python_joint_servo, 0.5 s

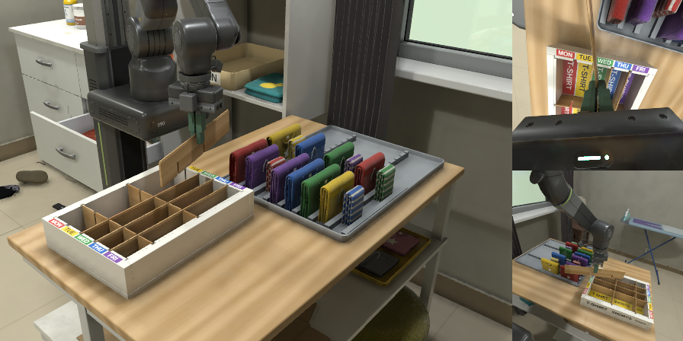R joints 19 40 88 0 52 51, 504 -225 169, 0 0 -100, 94 34 0, 3. Torso joints 471. Base. Camera 1324 -944 638, -59 66 -45, 74 67 1
arm.servo_j([0.337, 0.696, 1.532, 0.001, 0.909, 0.884])
arm.gripper.move(0.003)
torso.move(0.471)
base.move(0.000, 0.000, 0.000)

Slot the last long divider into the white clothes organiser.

arm.servo_j([0.575, 0.778, 1.413, 0.002, 0.953, 0.864])
arm.gripper.move(0.000)
